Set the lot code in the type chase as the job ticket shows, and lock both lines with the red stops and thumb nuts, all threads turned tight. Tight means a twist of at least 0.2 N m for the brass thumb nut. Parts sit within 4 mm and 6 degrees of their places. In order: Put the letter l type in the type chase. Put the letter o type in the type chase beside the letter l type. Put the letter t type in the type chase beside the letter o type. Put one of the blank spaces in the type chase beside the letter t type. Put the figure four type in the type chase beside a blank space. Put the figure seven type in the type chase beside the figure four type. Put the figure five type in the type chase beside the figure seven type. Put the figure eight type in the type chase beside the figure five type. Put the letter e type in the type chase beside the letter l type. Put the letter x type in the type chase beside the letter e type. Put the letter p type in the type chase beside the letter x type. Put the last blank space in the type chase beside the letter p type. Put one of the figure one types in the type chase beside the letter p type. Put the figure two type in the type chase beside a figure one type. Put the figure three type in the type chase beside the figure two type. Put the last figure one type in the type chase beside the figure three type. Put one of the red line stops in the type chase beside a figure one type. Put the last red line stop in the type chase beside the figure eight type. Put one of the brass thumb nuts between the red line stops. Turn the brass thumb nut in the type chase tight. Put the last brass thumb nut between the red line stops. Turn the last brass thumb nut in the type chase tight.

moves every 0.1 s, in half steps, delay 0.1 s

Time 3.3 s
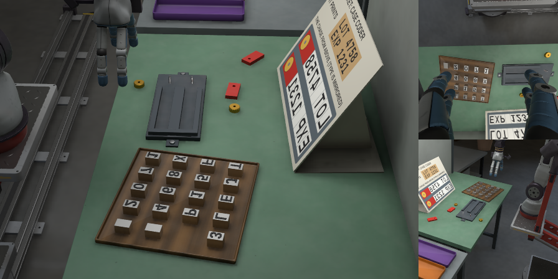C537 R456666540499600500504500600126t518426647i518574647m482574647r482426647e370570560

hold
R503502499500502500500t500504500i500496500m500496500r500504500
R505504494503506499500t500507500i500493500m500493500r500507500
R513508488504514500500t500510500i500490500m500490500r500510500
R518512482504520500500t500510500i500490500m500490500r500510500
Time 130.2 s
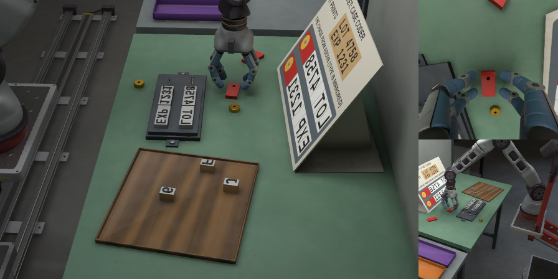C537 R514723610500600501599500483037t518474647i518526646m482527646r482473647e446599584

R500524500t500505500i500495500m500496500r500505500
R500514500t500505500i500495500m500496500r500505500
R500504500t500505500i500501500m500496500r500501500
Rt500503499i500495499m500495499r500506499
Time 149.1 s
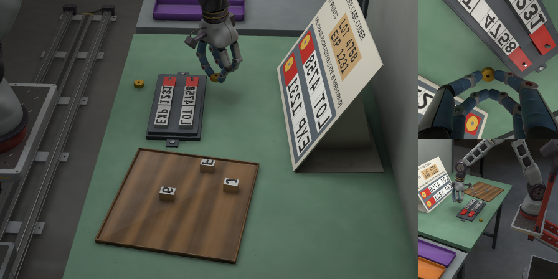C537 R502711604507599509420500560018t518483646i518517646m482506642r482495642e430585577

R441502551504410500500
R448510541504430500500
R458516535503454499500
R474524521502478501500
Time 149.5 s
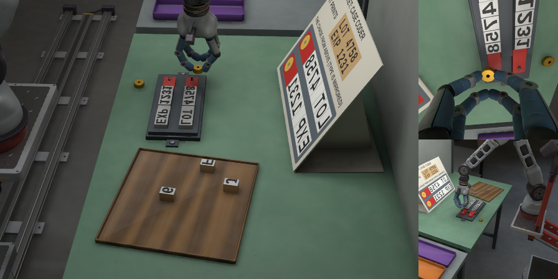C537 R491712614501599513400500508018t518483646i518517646m482506642r482495642e427584580

R488526510
R497518501
R499506502500500500500
hold
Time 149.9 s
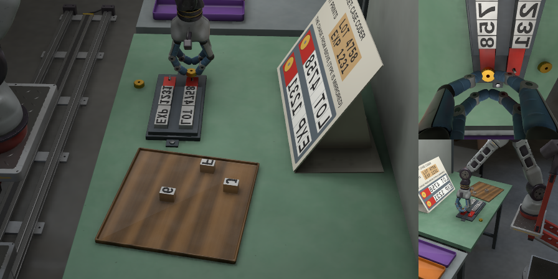C537 R488716616500599514400500502018t518483646i518517646m482506642r482495642e428585581

hold
hold
R502502501
R503506504
R501510503
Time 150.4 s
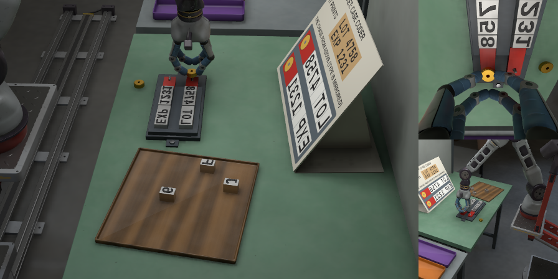C537 R488717617500599514400500502018t518483646i518517646m482506642r482495642e429586581

R499510502
R500512500
R500512500
hold
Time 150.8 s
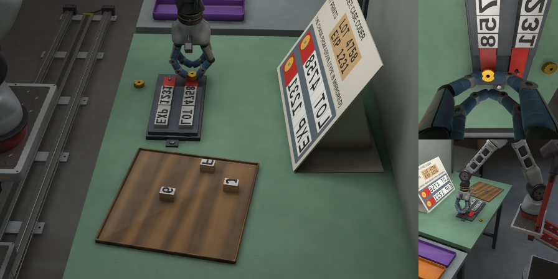C537 R488719617500599514400500502018t518483646i518517646m482506642r482495642e430587582

R500502500
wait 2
R503502499500522500500
R507502499500548500500
R510502498501576498500
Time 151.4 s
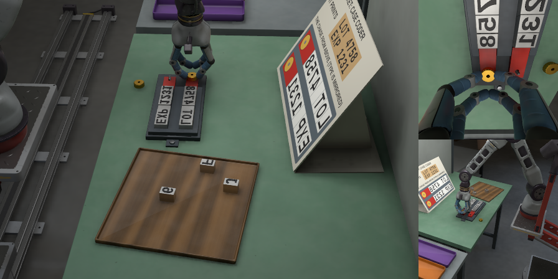C537 R489719617501599513401500512018t518483646i518517646m482506642r482495642e430587582

R512502495501594498500
R511500492500602500500
R511502492502602501500
R507502490502600501500
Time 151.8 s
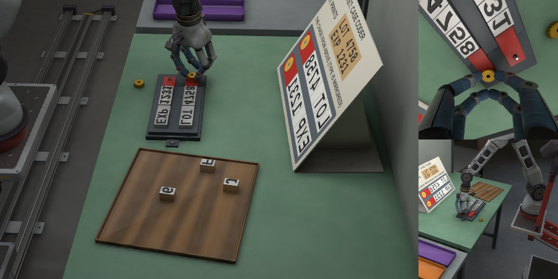C537 R491719616509599509429500570018t518483646i518517646m482506642r482495642e428586583

R505500489501598498500
R504502488500598500500
R502502487500600500500
R500502487500602500500
